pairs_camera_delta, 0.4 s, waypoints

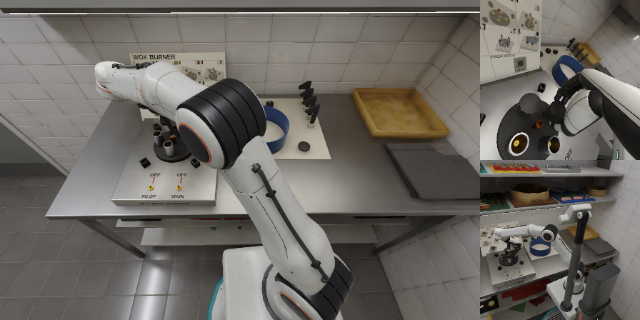R -210 -112 790, 1 60 80, 89 -37 27, 45, tips 21 32 177, 34 97 178, 8 98 178, -14 61 79, -31 60 72. Base. Camera 711, 0 -61 -80

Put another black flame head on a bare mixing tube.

position x=+0 y=-1 z=-2 grip=+8 thumb thumb_x=+0 thumb_y=-5 thumb_z=+0 index index_x=+0 index_y=+6 index_z=+0 middle middle_x=+0 middle_y=+5 middle_z=+0 ring ring_x=+0 ring_y=+0 ring_z=+1 little little_x=+0 little_y=-1 little_z=+1 | base forward=+0 left=+0 turn_left=+0.0
